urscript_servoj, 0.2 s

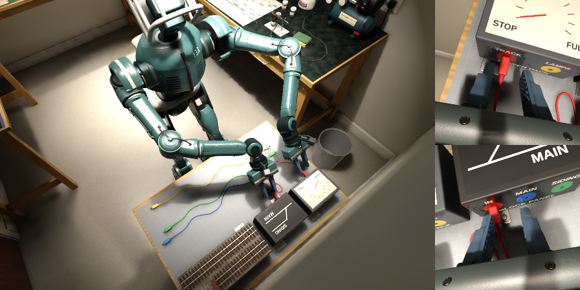R joints 79 2 -93 60 -139 66 75, 662 16 74, 67 -4 -74, -7 -100 -1, 33. L joints 96 31 -120 81 -124 44 76, 663 200 74, 65 3 -76, 5 -100 1, 33. Torso joints 381. Base. Camera 847 -353 1057, -43 29 -86, 60 80 -3
servoj([1.3735, 0.0338, -1.6194, 1.0520, -2.4260, 1.1509, 1.3153]) # right
rq_move(179) # right
servoj([1.6836, 0.5488, -2.0990, 1.4153, -2.1637, 0.7671, 1.3258]) # left
rq_move(179) # left
set_torso([0.381])
set_base([0.000, 0.000, 0.0000])

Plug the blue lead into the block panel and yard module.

servoj([1.3924, 0.1529, -1.6387, 1.2097, -2.4369, 1.2468, 1.4407]) # right
servoj([1.6886, 0.5174, -2.0859, 1.4634, -2.2089, 0.8970, 1.4902]) # left
set_torso([0.383])
set_base([0.000, 0.000, -0.0002])
